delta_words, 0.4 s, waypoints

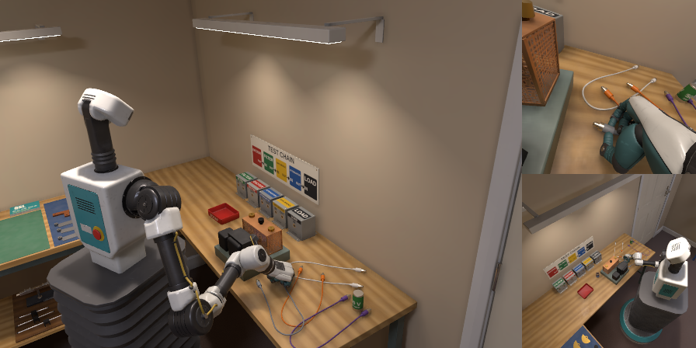R 15 1002 1232, -6 95 30, 98 0 19, 0, tips 18 35 105, 19 58 107, 6 43 68, -10 40 61, -21 40 55. Base. Camera 997, -3 41 91, 100 6 0

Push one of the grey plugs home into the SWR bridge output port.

R up 23 tipaway 0 close 1t502513493i503485492m500500495r500501496l500501497 B500500500
